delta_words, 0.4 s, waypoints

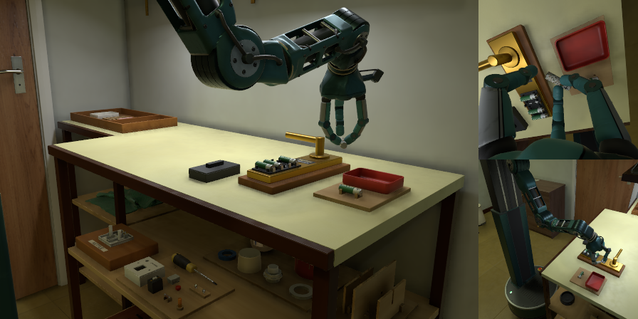R 226 174 898, 10 98 15, -11 16 -98, 31, tips 0 -47 153, 11 6 152, -11 6 152. Base. Camera 288, 0 24 97, 100 0 0

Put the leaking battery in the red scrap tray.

R right 53 down 6 near 16 tipaway 5 cw 19 close 15i482489487m520489487 B500500500
